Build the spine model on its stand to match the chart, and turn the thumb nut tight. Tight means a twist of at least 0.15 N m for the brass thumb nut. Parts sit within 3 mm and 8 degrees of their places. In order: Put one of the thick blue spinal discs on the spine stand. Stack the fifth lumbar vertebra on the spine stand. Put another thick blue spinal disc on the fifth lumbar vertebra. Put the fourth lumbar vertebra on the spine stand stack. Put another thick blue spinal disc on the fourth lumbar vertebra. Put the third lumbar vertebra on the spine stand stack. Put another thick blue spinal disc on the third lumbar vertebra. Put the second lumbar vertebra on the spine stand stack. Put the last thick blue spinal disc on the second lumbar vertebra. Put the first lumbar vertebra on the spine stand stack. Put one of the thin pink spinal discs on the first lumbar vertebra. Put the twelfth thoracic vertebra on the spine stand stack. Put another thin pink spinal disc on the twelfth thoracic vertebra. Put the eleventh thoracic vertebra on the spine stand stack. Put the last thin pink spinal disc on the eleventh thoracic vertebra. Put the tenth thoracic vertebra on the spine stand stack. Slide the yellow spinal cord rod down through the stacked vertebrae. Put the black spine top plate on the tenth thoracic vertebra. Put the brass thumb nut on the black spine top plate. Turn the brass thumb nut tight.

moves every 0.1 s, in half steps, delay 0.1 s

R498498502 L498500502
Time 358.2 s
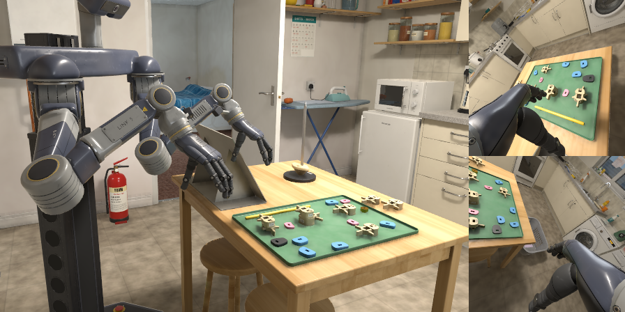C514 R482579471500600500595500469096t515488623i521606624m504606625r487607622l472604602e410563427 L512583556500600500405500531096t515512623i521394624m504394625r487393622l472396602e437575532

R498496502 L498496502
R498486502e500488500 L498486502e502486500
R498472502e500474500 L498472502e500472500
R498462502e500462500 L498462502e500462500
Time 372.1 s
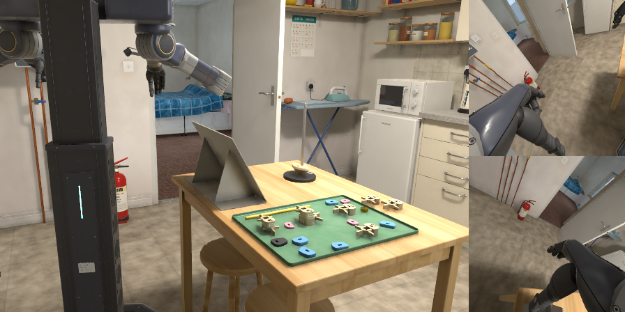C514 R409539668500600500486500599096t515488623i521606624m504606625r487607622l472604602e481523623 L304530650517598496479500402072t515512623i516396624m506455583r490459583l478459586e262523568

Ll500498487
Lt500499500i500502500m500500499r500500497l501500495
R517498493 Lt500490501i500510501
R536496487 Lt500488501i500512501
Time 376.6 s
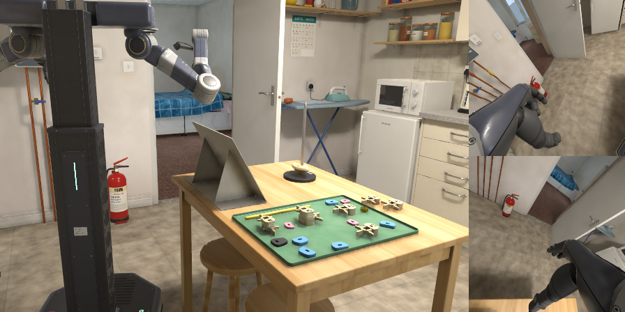C514 R452532709500600500490500600096t515488623i521606624m504606625r487607622l472604602e470531623 L280531717517598495475500403043t515493624i515414625m506457575r490460566l479461559e236523633

B544513497
B538511497
B531509497
B524508498
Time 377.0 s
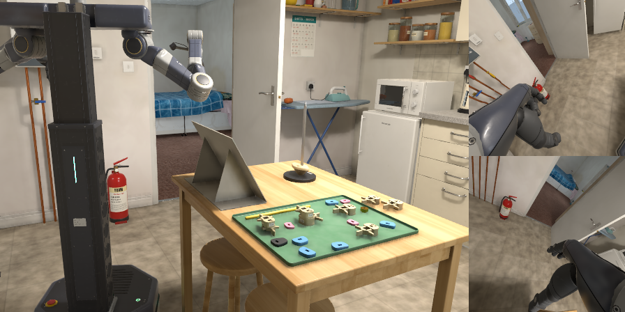C514 R445532726500600500491500600096t515488623i521606624m504606625r487607622l472604602e463531641 L274531736517598495474499403043t515493624i515414625m506457575r490460566l479461559e228523654

B517505499
B509503499
B503501498
B503501494
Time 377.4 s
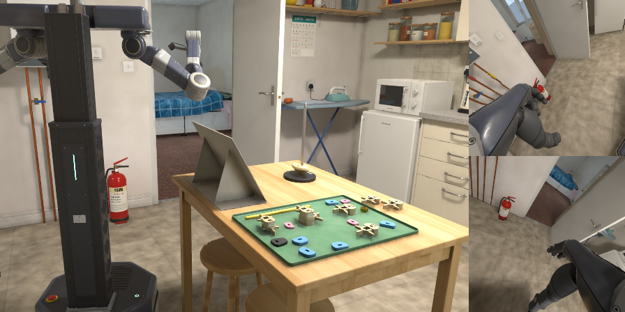C514 R443532731500600500492500600096t515488623i521606624m504606625r487607622l472604602e460531648 L272531743517598495474500403043t515493624i515414625m506457575r490460566l479461559e225523662

B508502487
B514504479
B518506472
B523507465
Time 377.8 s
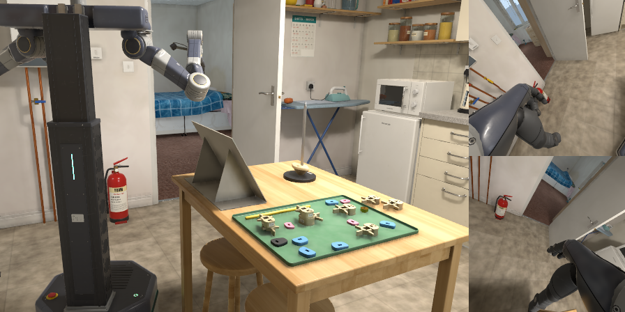C514 R447532729500600500497500600096t515488623i521606624m504606625r487607622l472604602e459531647 L276530749517598495469500405043t515493624i515414625m506457575r490460566l479461559e225523670

B527508459
B530509453
B533509448
B537510442
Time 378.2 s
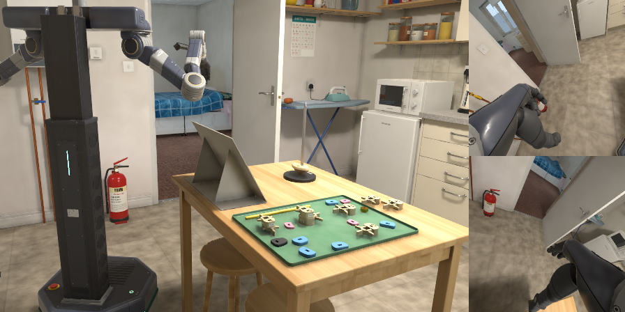C514 R454532728500600500510500599096t515488623i521606624m504606625r487607622l472604602e455531644 L287530770516598492457500410043t515493624i515414625m506457575r490460566l479461559e226523696

B541511437
B544511433
B546511430
B548512426
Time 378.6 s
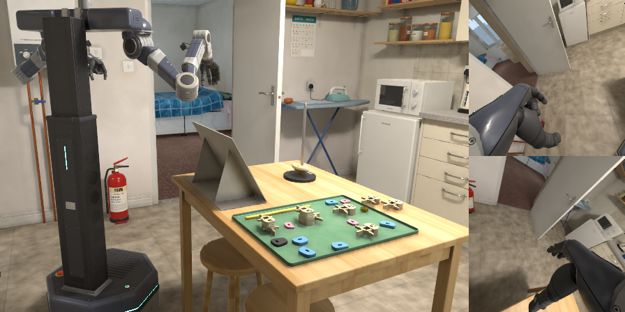C514 R465532723500600500530500596096t515488623i521606624m504606625r487607622l472604602e450531641 L310530798514598489440500420043t515493624i515414625m506457575r490460566l479461559e235523736

B550513423
B551513421
B552513420
B553513418
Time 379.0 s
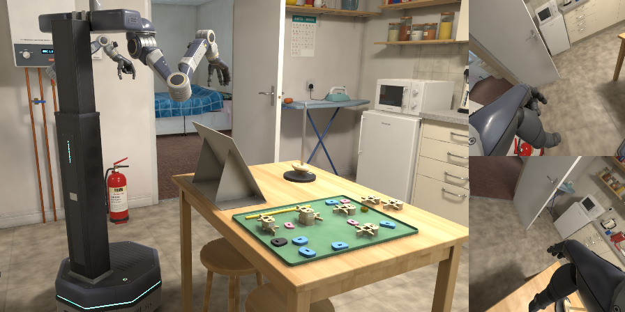C514 R476532715500600500552500586096t515488623i521606624m504606625r487607622l472604602e442531638 L344530824511598486422500437043t515493624i515414625m506457575r490460566l479461559e256523781

B553513418
B553513419
B552513420
B551513421
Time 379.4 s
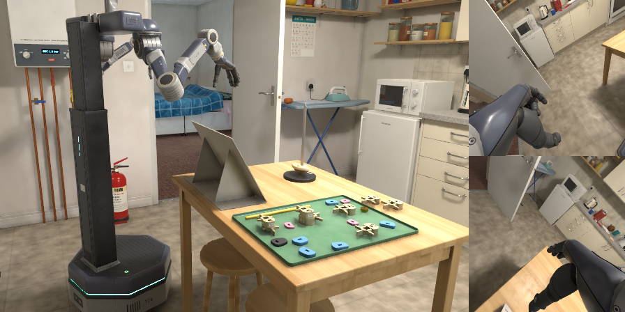C514 R486532703500600500572500570096t515488623i521606624m504606625r487607622l472604602e433531637 L385531842507598484409500459043t515493624i515414625m506457575r490460566l479461559e289523823

R499500496 B550512423
B548512426
B546512429
B543511433
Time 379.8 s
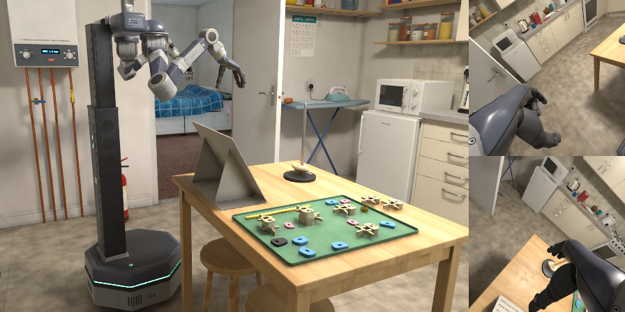C514 R491532690500600500586500551096t515488623i521606624m504606625r487607622l472604602e425531639 L426531849503598482402500481043t515493624i515414625m506457575r490460566l479461559e329523853

B540510438
B537510443
B533510448
B530509454
